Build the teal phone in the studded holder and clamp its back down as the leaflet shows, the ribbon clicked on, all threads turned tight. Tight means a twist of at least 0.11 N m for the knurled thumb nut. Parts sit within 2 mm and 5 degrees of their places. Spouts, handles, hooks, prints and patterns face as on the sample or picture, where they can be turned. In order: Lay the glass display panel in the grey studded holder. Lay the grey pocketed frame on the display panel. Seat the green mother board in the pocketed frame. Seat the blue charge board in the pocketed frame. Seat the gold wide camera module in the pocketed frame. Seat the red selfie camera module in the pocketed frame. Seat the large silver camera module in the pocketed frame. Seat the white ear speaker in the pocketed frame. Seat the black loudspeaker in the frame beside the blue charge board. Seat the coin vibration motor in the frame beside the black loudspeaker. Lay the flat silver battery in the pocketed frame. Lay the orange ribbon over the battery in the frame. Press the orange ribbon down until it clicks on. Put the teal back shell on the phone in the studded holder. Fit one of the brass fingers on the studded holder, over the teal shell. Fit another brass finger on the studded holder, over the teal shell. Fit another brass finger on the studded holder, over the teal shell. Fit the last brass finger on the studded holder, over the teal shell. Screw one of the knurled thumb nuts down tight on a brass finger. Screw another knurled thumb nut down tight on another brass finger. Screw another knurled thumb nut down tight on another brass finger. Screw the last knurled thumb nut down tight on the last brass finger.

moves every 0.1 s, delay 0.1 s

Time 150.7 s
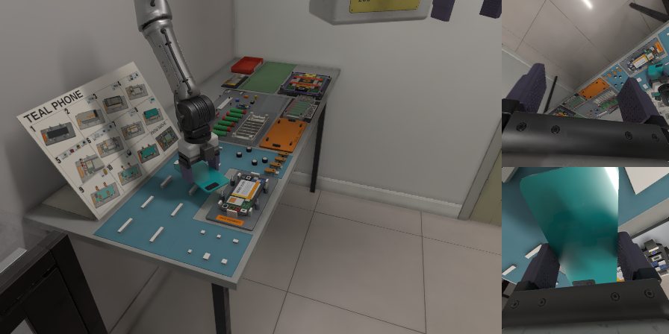C534 R471638443499600500583500556075e442525476 L597532419500600500403500474094e672500448

R541500485500544499500e508515482
R541501486500544500500
R539501486500542500500
R530506491500533500500
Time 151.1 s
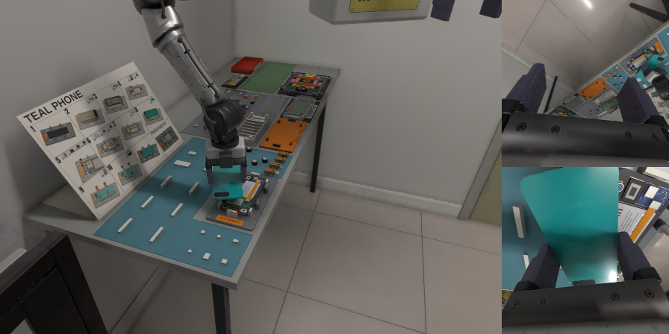C534 R489639437500600500600500494075e446532468 L597532419500600500403500474094e672499448

R519510494500521500500
R508512497500511500500
R502511499
R500507500
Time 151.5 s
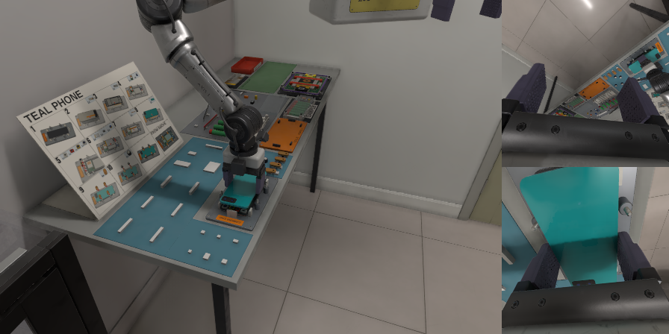C534 R496643435500600501594500467075e449537465 L597532419500600500403500474094e672499448

hold
hold
hold
hold
R500502500
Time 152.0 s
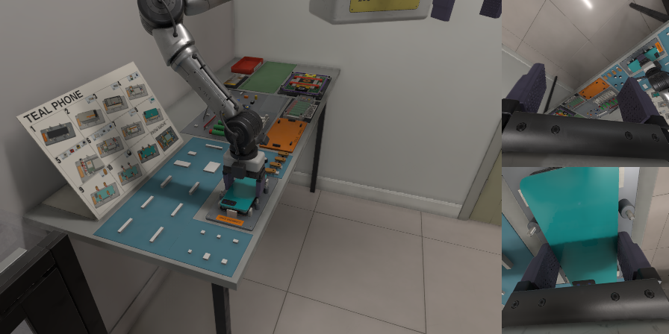C534 R496644435500600501594500467075e449538465 L597532419500600500403500474094e672499448

R500503501
R500504501
R500505500
R500505500
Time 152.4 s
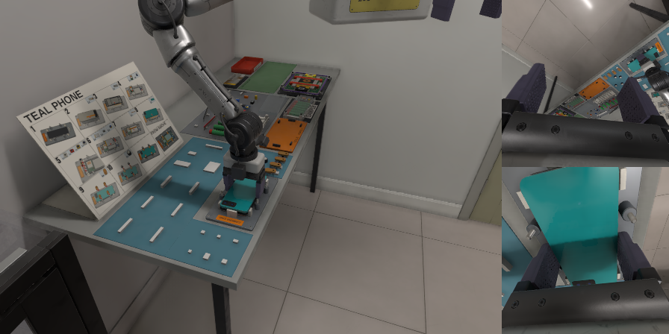C534 R496646436500600501594500467075e450539464 L597532419500600500403500474094e672499448

R500504500
hold
hold
hold
R500500500499500500510
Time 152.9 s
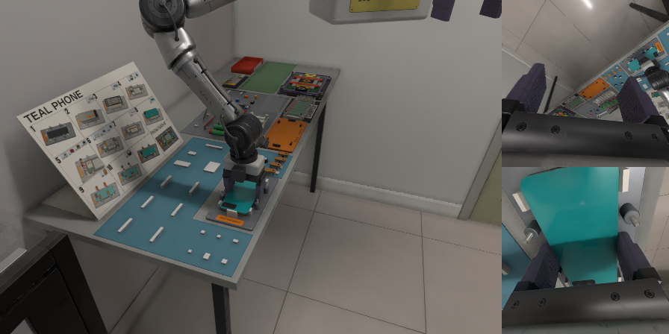C534 R496647436500600501594500467075e450540464 L597532419500600500403500474094e672499448

R500500500499500500504
R500497500500500500500
R500491500
R503485505500499500490
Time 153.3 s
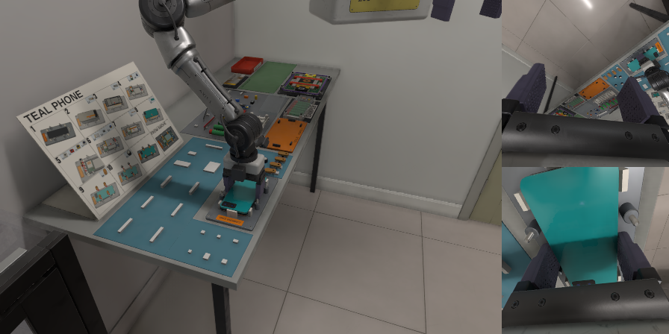C534 R496645436500600500594500467079e449538465 L597532419500600500403500474094e672499448

R508481513500498500464
R516484525500496500500
R524493536500494500500
R529499544500492500500
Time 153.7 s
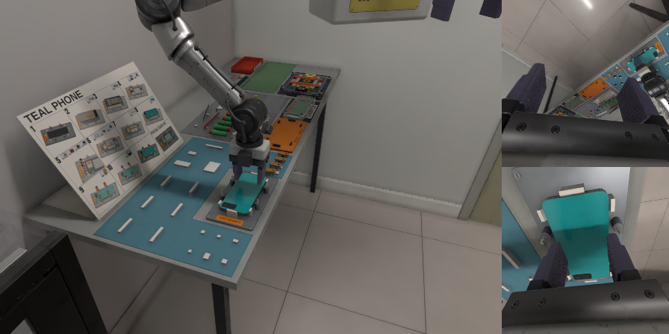C534 R503639446500600500596500473044e447536467 L597532419500600500403500474094e672499448

R530502546500492500500e505513497
R526507540500493500500
R520515529500495500500
R513518519501497500500
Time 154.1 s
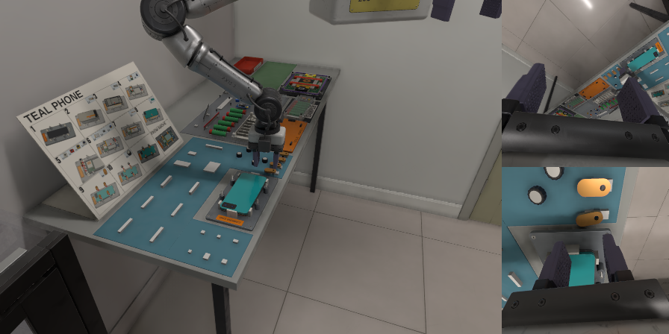C534 R513642463500600500599500483043e450544466 L597532419500600500403500474094e672499448

R505515509
R501509501
hold
hold
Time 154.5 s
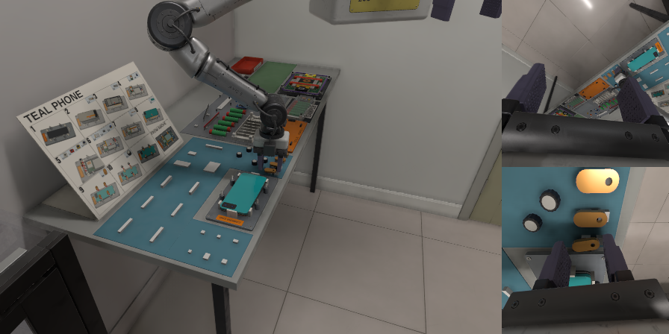C534 R515647465500600500599501484043e452548466 L597532419500600500403500474094e672499448

hold
R500502500
R500504500
R500505500
R500505500
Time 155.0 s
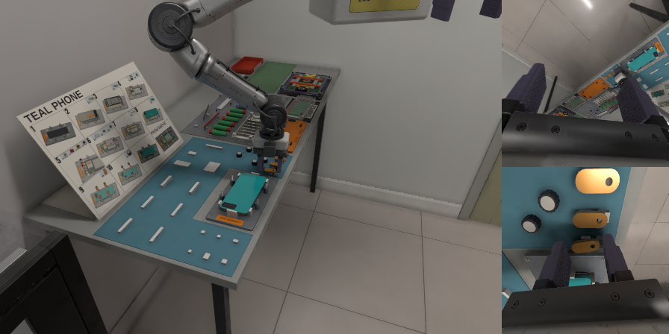C534 R515648465500600500599501484043e453548465 L597532419500600500403500474094e672499448

R500504500
R500503500
R500502500
hold
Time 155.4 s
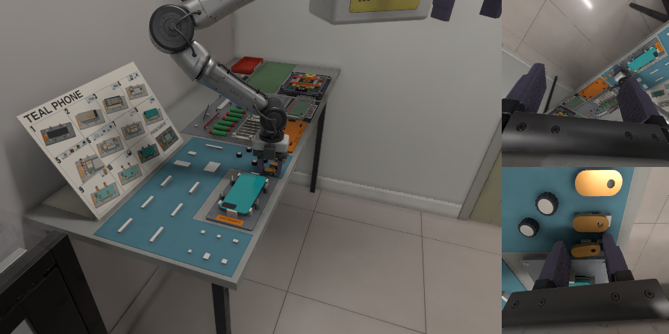C534 R515649465500600500599501484043e453549465 L597532419500600500403500474094e672499448

hold
R500500500500500500486
hold
hold
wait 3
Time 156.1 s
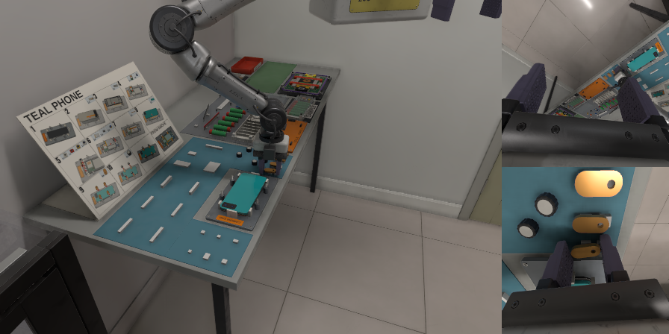C534 R515649465500600500599500484035e453549465 L597532419500600500403500474094e672499448

hold
R500500500500500499494
hold
hold
hold
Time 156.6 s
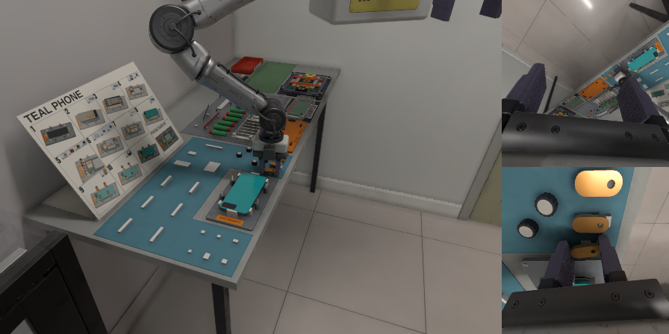C534 R515649465500600500599500484035e453549465 L597532419500600500403500474094e672499448

R500494500
R499486499500498500500
R496475496500491500500
R493470492500481500500
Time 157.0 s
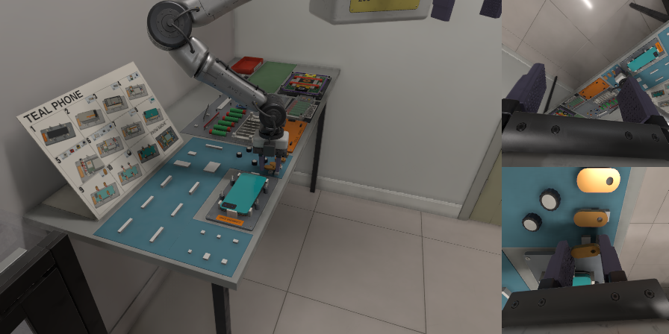C534 R514643465500600500599500490035e451545466 L597532419500600500403500474094e672499448

R489478488500470500500
R485491485500461500500
R484498483500456500500
R483500482500455500500
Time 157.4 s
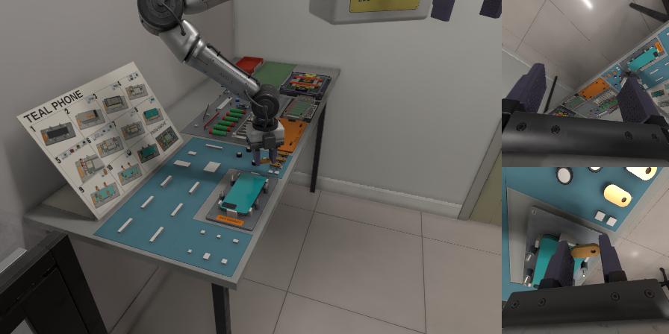C534 R508637458500600501590499543035e448537467 L597532419500600500403500474094e672499448

R483500482500455501500
R483500483500456501500
R484500483500455500500e499491498
R483500483500455500500e499491498
